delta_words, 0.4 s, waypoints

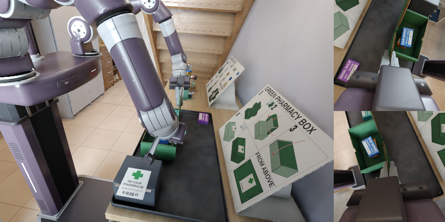R 43 336 433, 24 75 62, 94 -2 -34, 6. L 80 335 699, 4 75 -66, -100 1 -5, 6. Base. Camera 475, 3 48 88, 100 -6 0

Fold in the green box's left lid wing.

R left 18 down 1 away 13 tipaway 1 cw 25 tipright 1 close 6 L left 22 down 1 near 6 ccw 25 close 6 B500500500
